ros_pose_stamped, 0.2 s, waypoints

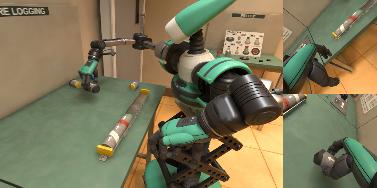R 535 -185 96, -1 0 -100, 57 82 -1, 41, tips 15 18 124, 23 74 126, 6 74 126, -10 41 57, -22 41 52. L 320 400 162, -1 0 -100, -77 63 0, 68, tips 15 -5 125, 24 -88 126, 6 -89 125, -10 -40 66, -22 -39 59. Base. Camera 476 668 478, -22 -87 -45, -97 22 4
right_pose: {position: {x: 0.5349, y: -0.1850, z: 0.0961}, orientation: {x: -0.301, y: -0.954, z: 0.003, w: 0.002}}
right_gripper: {position: 0.0411}
right_thumb: {thumb_x: 0.0153, thumb_y: 0.0177, thumb_z: 0.1244}
right_index: {index_x: 0.0232, index_y: 0.0739, index_z: 0.1257}
right_middle: {middle_x: 0.0060, middle_y: 0.0738, middle_z: 0.1256}
right_ring: {ring_x: -0.0098, ring_y: 0.0415, ring_z: 0.0568}
right_little: {little_x: -0.0218, little_y: 0.0414, little_z: 0.0515}
left_pose: {position: {x: 0.3196, y: 0.4001, z: 0.1617}, orientation: {x: 0.428, y: -0.904, z: 0.000, w: 0.004}}
left_gripper: {position: 0.0679}
left_thumb: {thumb_x: 0.0147, thumb_y: -0.0054, thumb_z: 0.1245}
left_index: {index_x: 0.0236, index_y: -0.0881, index_z: 0.1256}
left_middle: {middle_x: 0.0059, middle_y: -0.0885, middle_z: 0.1251}
left_ring: {ring_x: -0.0099, ring_y: -0.0402, ring_z: 0.0660}
left_little: {little_x: -0.0216, little_y: -0.0395, little_z: 0.0592}
base: {forward: 0.0000, left: 0.0000, turn_left: 0.000}

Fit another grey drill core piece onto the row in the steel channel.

right_pose: {position: {x: 0.4953, y: -0.1474, z: 0.0967}, orientation: {x: -0.127, y: -0.992, z: 0.001, w: 0.005}}
right_gripper: {position: 0.0262}
right_thumb: {thumb_x: 0.0179, thumb_y: 0.0467, thumb_z: 0.1163}
right_index: {index_x: 0.0218, index_y: 0.0585, index_z: 0.1223}
right_middle: {middle_x: 0.0055, middle_y: 0.0596, middle_z: 0.1212}
right_ring: {ring_x: -0.0098, ring_y: 0.0425, ring_z: 0.0558}
right_little: {little_x: -0.0212, little_y: 0.0408, little_z: 0.0521}
left_pose: {position: {x: 0.3192, y: 0.4004, z: 0.1618}, orientation: {x: 0.428, y: -0.904, z: 0.000, w: 0.004}}
left_gripper: {position: 0.0681}
left_thumb: {thumb_x: 0.0148, thumb_y: -0.0052, thumb_z: 0.1245}
left_index: {index_x: 0.0236, index_y: -0.0882, index_z: 0.1256}
left_middle: {middle_x: 0.0059, middle_y: -0.0884, middle_z: 0.1255}
left_ring: {ring_x: -0.0099, ring_y: -0.0402, ring_z: 0.0656}
left_little: {little_x: -0.0214, little_y: -0.0395, little_z: 0.0589}
